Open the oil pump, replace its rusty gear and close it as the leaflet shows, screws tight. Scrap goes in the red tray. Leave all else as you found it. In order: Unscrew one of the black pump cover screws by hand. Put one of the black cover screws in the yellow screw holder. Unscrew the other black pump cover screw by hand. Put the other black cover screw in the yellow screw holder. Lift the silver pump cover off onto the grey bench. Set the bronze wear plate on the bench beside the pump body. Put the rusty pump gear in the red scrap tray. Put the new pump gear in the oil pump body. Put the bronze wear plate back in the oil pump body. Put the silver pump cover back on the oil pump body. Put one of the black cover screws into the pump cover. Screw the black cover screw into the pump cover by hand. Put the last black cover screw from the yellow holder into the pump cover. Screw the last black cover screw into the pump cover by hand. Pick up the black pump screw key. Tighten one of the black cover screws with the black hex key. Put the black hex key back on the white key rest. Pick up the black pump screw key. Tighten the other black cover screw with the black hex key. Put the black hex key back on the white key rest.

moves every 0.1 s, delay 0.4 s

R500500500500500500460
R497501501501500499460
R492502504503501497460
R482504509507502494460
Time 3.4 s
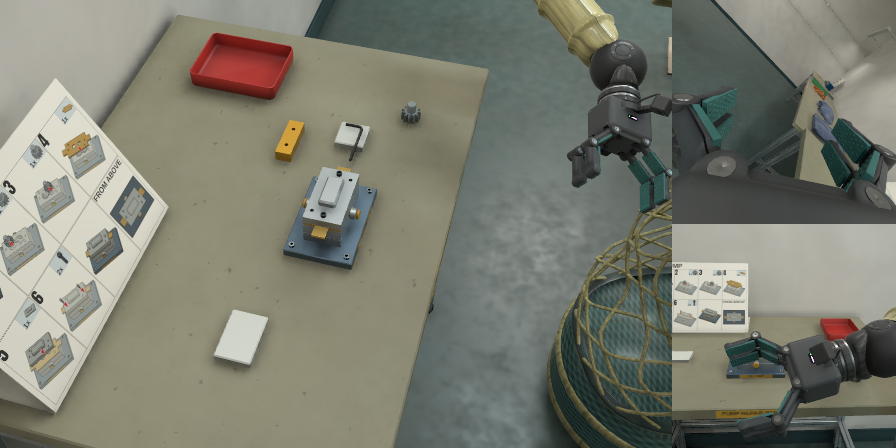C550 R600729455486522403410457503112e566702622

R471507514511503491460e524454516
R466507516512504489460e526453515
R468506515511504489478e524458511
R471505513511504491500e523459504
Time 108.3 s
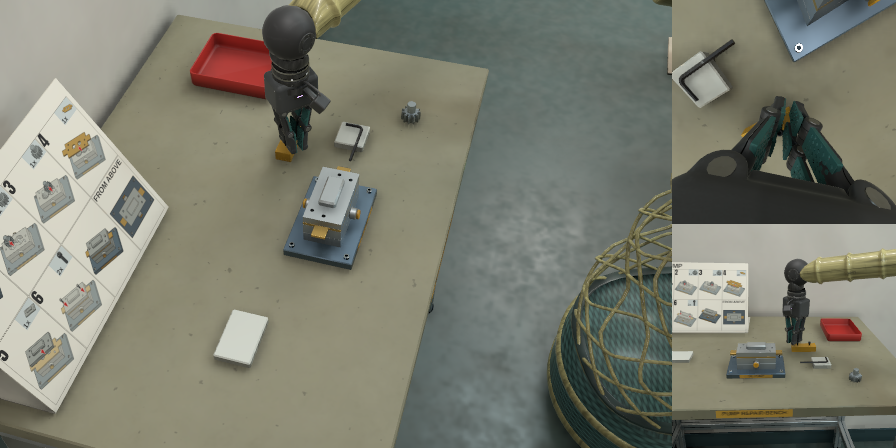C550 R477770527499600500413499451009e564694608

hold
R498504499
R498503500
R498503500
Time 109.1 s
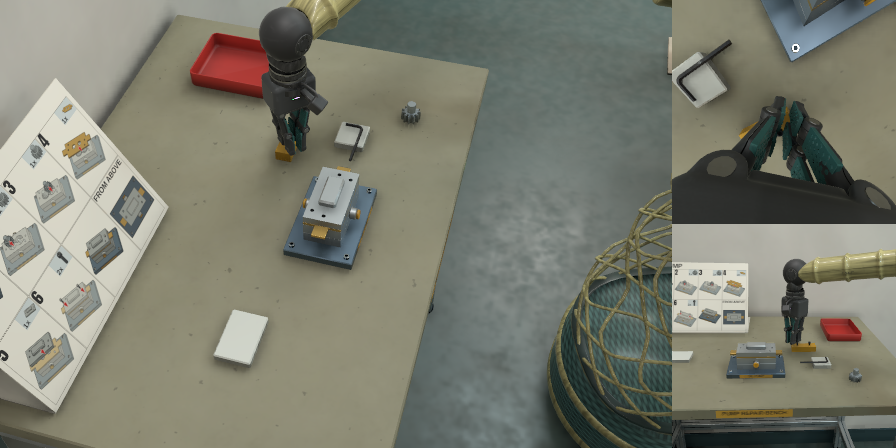C550 R476770527500600500413500451009e564695607

R500502500
R500504500
R500504500500500499500
R500504500
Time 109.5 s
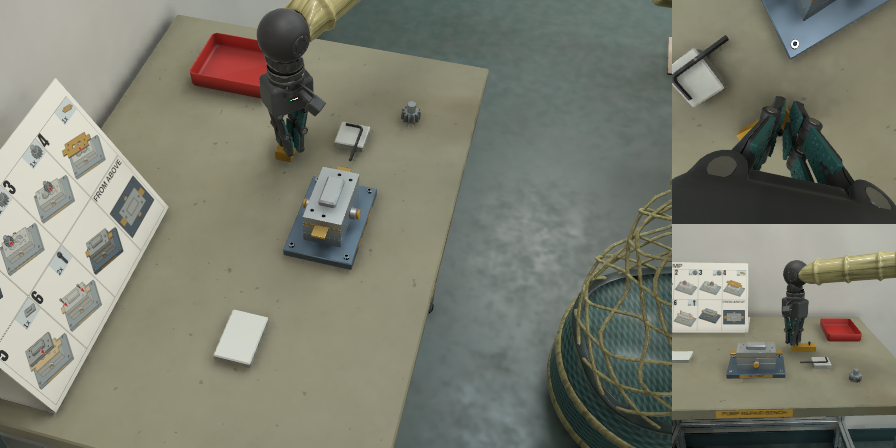C550 R476771527501600499413500451009e564696607

R500504499
R501504499
R501503499
R500503499
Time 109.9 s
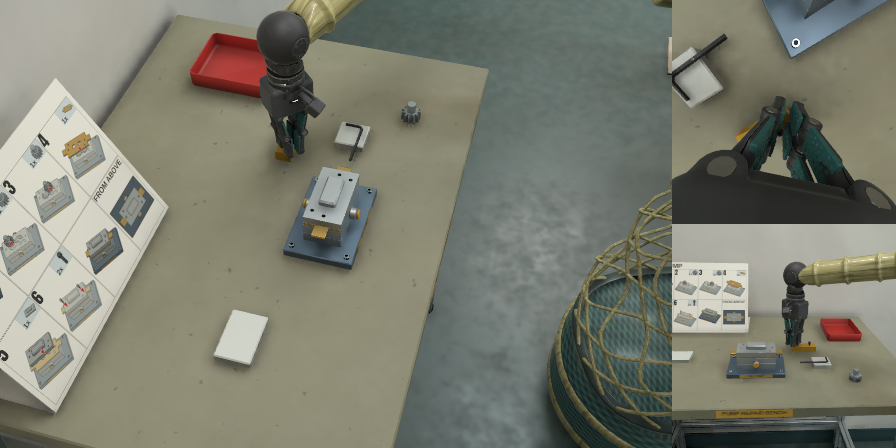C550 R476773527501600499413501451009e563696607

R500503500500501500500
R500503500
R500504499
R500505499500500499500
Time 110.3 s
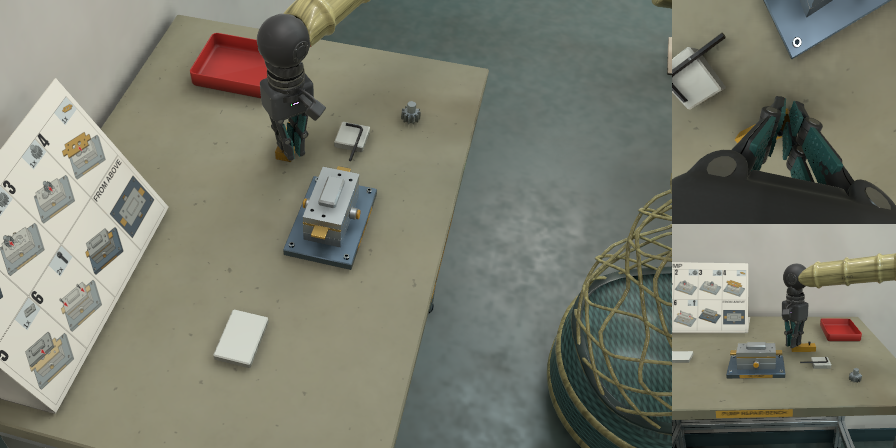C550 R476774527501600500413501451009e563697607

R500505500
R500505500501500500500
hold
R500504500
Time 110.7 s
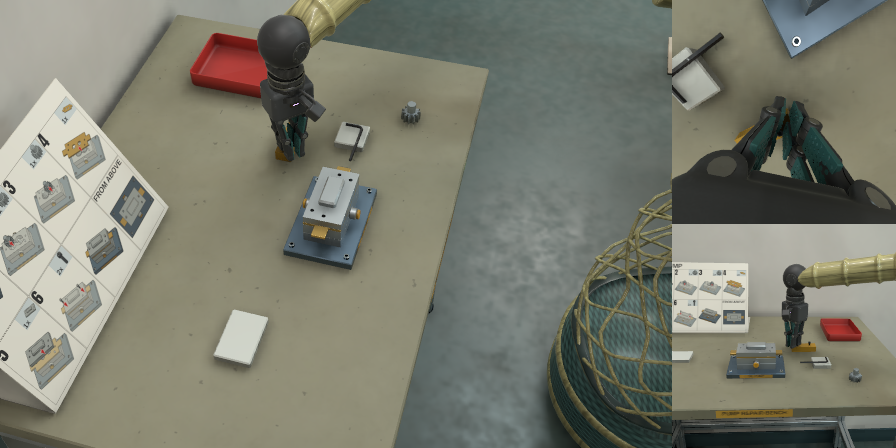C550 R476775527501600500412501452009e563697606

R500504500500500499500
R500500500500500500500
hold
hold
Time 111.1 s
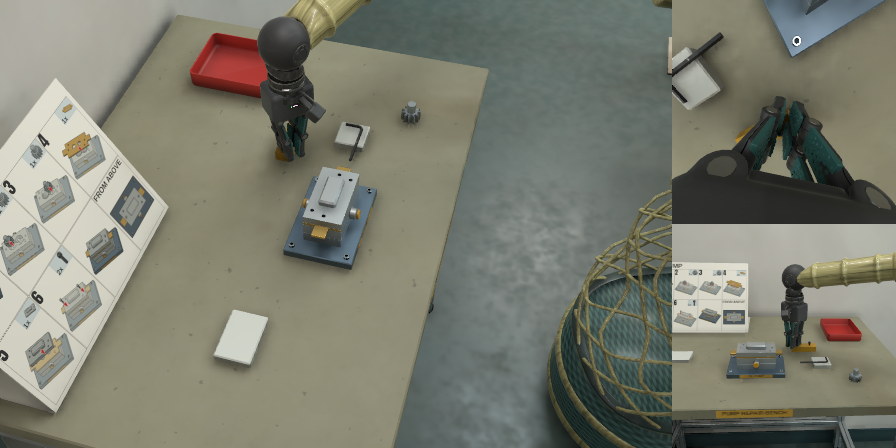C550 R476775527501600502412501452009e563697606

hold
hold
R500501500500500500510
R500501500500500500505
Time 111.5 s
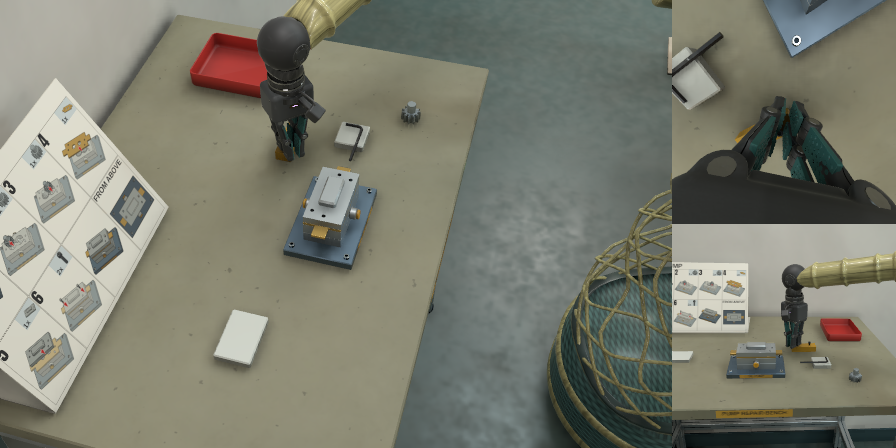C550 R476775527501600502412501452009e563697606

hold
hold
R500498499
R500494499
R502487498500502501540
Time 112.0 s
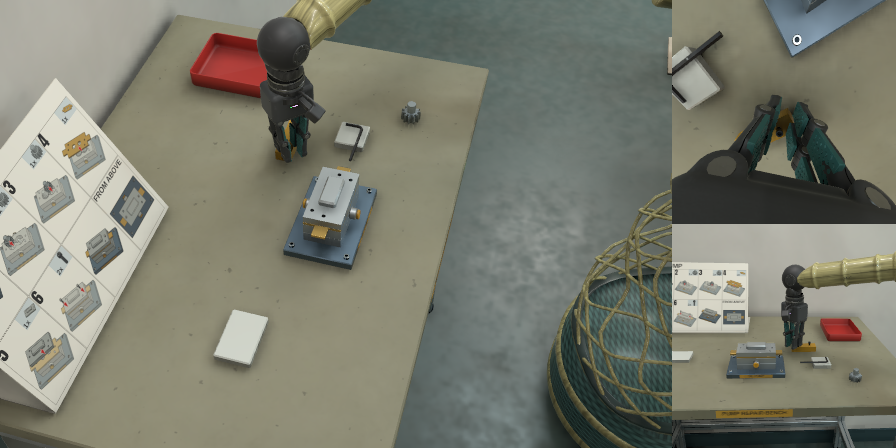C550 R476775527501600502412502452016e563697606

R506477494500508503540
R512467489500515505540
R519459482500525508540
R523459477500532510523
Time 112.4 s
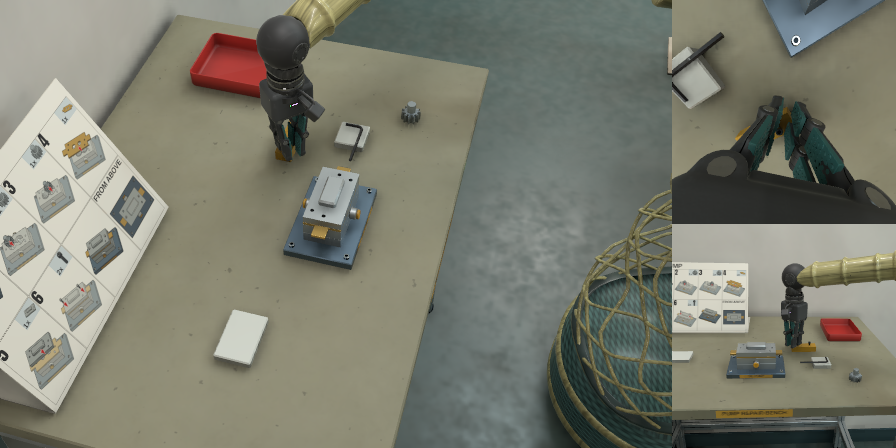C550 R476773527501600502412501453014e563696606

R522466475498534512500
R519476475497535512500
R517485477495536512500
R515490477494536513500
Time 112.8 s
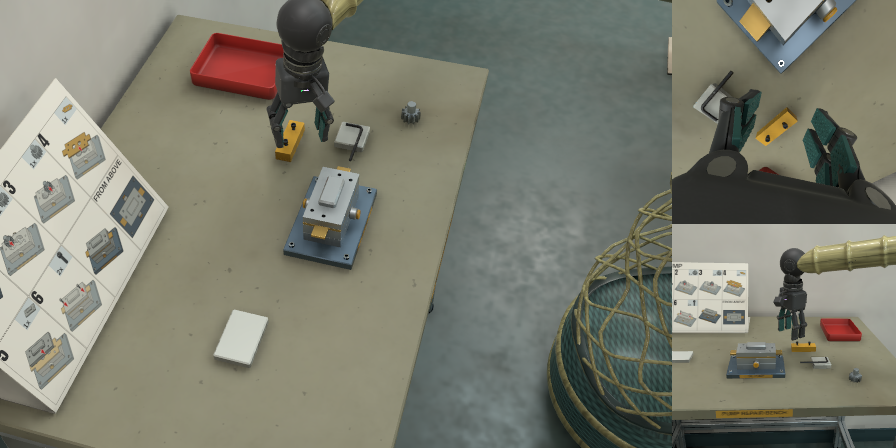C550 R482759521492600503402492480074e567686606

R513494477492535514500
R511497478491534514500e515472475
R509500479489534514500
R507502479488534515500
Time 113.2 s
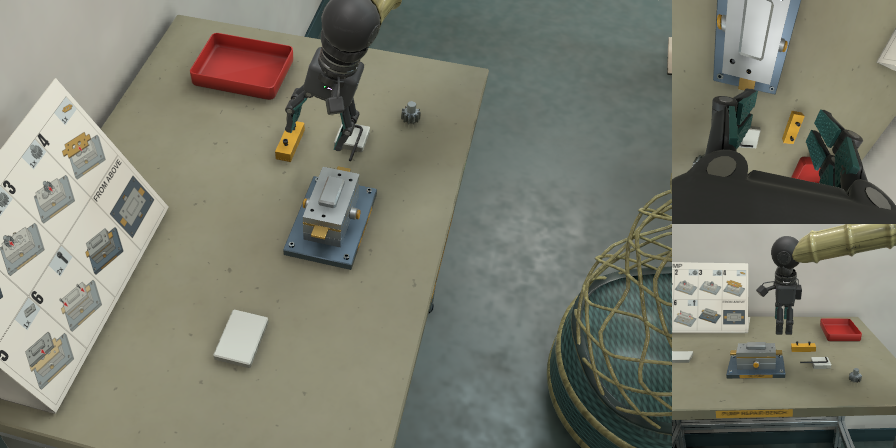C550 R490750511476597506409475533076e574670602

R506503480487533515500
R504503480486532515500
R500501481485531515500
R497497482484531516500
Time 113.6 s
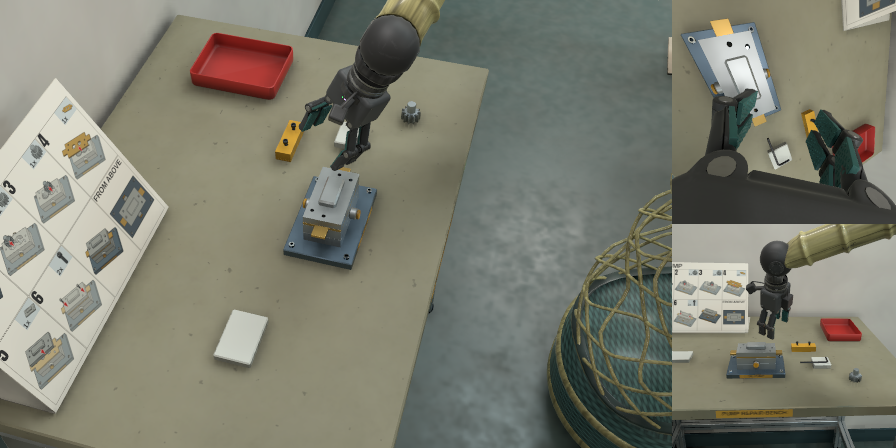C550 R494749502459591510445467577076e581658591

R495495484483529516500
R494496486484525515500
R496503492490515509500
R498508497496505503500
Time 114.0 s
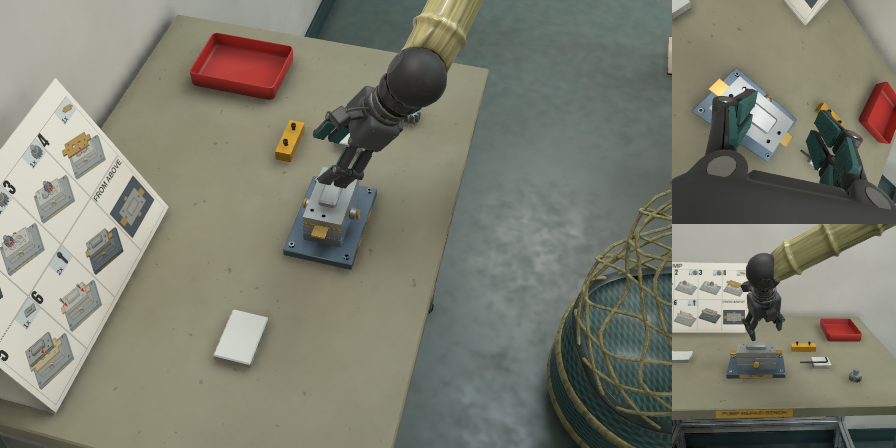C550 R495750493445583514495479598076e586650576

R500507500499501501500
R501503500
R501501499
hold
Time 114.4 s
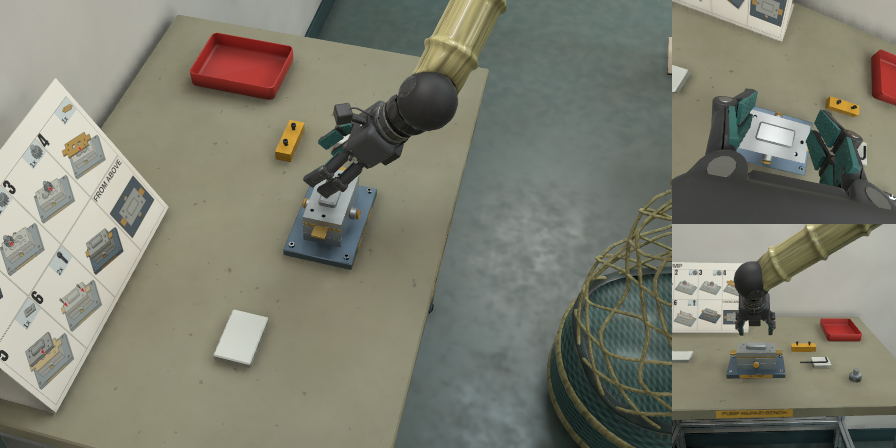C550 R493750489437575518526500596076e590647564

hold
hold
R500505500
R500510501
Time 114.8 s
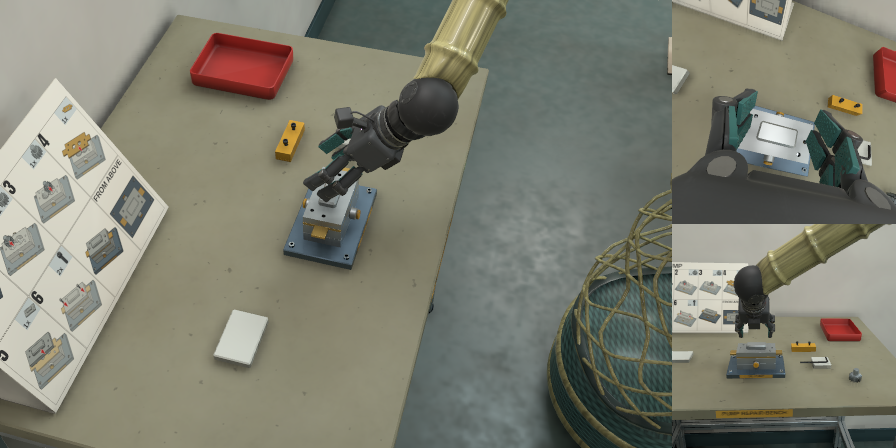C550 R493751488436575518527500596076e590648563

R500514501
R500514501
R501511500e499502493
R500507500e501500493
